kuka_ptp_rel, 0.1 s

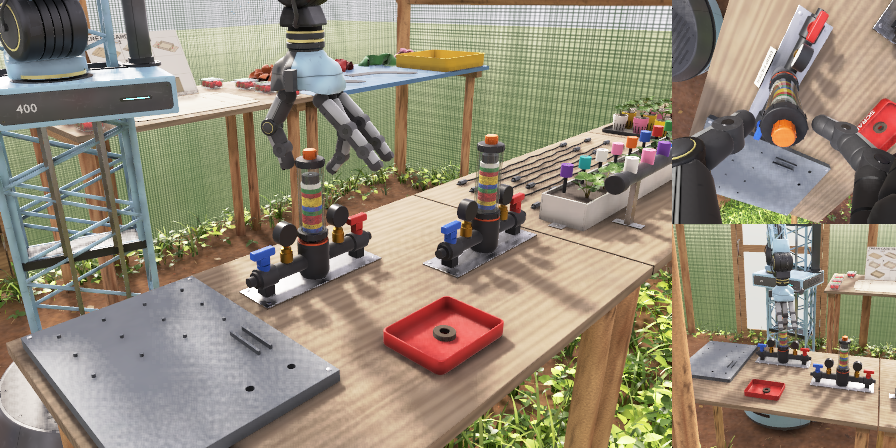R joints -24 33 13 107 -11 41 1, 588 355 199, 0 0 -100, 75 66 0, 59, tips 0 -42 176, 30 123 158, 0 40 178, -30 124 157. Torso joints 522. Camera 1447 -19 459, -83 41 -37, 45 89 -2

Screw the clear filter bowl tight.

PTP_REL {A1 2.16, A2 0.36, A3 2.73, A4 -0.03, A5 -2.14, A6 0.29, A7 -8.91}
